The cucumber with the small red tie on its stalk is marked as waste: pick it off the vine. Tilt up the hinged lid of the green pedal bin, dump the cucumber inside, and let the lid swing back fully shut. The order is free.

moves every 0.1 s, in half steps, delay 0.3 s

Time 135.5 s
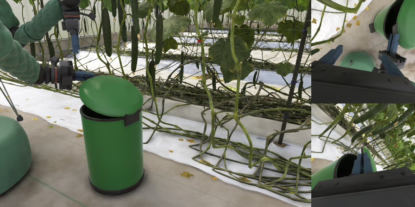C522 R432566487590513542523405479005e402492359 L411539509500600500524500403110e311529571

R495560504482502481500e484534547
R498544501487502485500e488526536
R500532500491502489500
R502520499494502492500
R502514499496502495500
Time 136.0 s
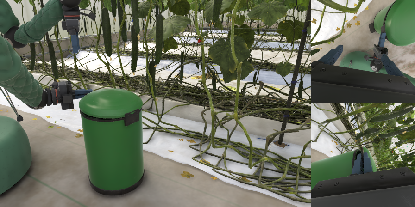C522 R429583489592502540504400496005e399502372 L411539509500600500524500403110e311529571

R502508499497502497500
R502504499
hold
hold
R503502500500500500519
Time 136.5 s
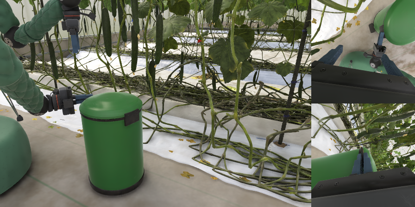C522 R429586489592500540500400500005e397504374 L411539509500600500524500403110e311529571

R500500500500500500534
R485498494
R462494485502500499531
R432494473e480508482
R412490471500500500518e476510481
R400480479e474512480
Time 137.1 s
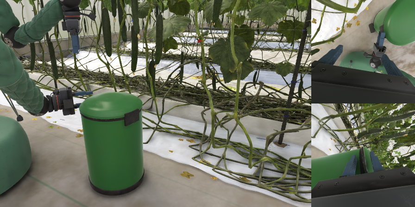C522 R427586488592500540500400500049e396504373 L411539509500600500524500403110e311529571

R399470487499500498515e472514482
R396464493e471516487
R404462496502500499507e474516493
R422470499e479514497
R443478500e483512498
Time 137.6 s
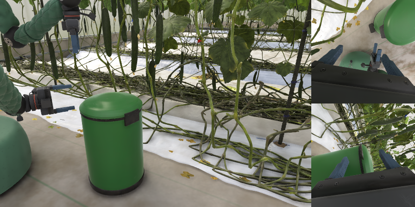C522 R403582483592500540500400500092e390507367 L411539509500600500524500403110e311529571

R474486500e493506501
R490494500
hold
hold
hold
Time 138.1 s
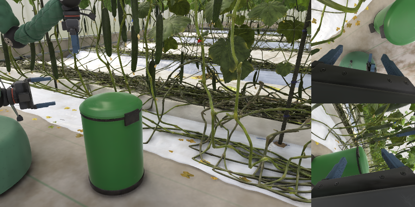C522 R389576483592500540500400500099e386509366 L411539509500600500524500403110e311529571

hold
hold
hold
hold
hold
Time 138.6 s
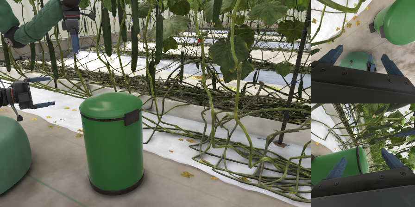C522 R389577483592499540500400500099e386509366 L411539509500600500524500403110e311529571

hold
hold
hold
hold
hold
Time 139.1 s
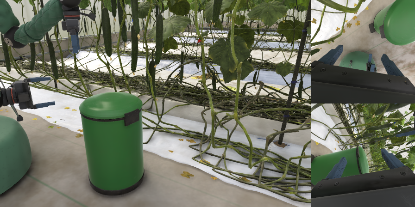C522 R389577483592499540500400500099e386509366 L411539509500600500524500403110e311529571

done
